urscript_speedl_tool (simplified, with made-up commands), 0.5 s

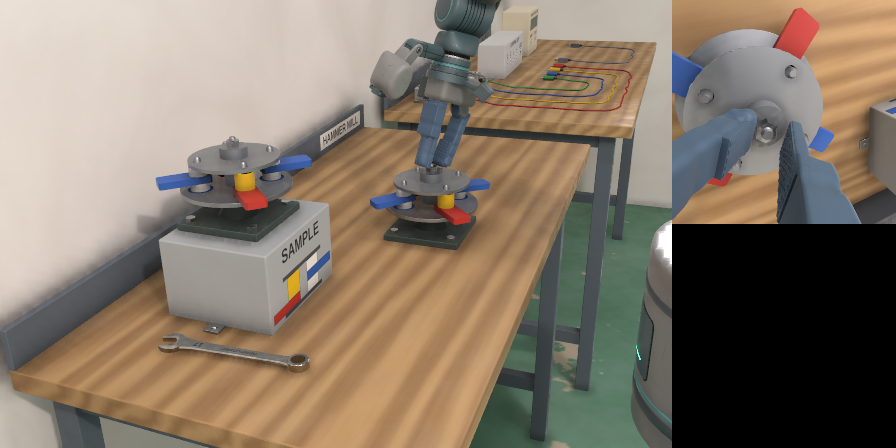R 136 397 1202, -26 95 -18, -76 -32 -56, 25. Camera 530, -2 39 92, 100 4 0

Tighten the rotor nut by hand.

speedl(in_tool([0.016, -0.009, -0.003, 0.00, 0.71, -2.04]), a=5)
rq_move(185)
